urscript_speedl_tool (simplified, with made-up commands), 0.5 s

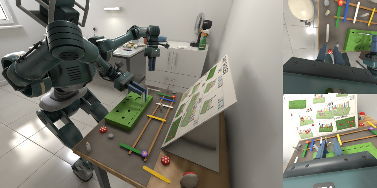R 1 325 536, 85 34 -41, -43 0 -90, 23. L 64 301 757, -1 96 -27, -54 -24 -81, 24. Base. Camera 432, 0 54 84, 100 0 0

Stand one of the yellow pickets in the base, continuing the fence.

right: speedl(in_tool([0.047, 0.020, 0.079, 0.01, -1.37, 0.00]), a=5)
right: rq_move(202)
left: speedl(in_tool([0.000, 0.000, 0.000, 0.00, 0.00, 0.00]), a=5)
left: rq_move(199)
set_base([0.000, 0.000, 0.000])
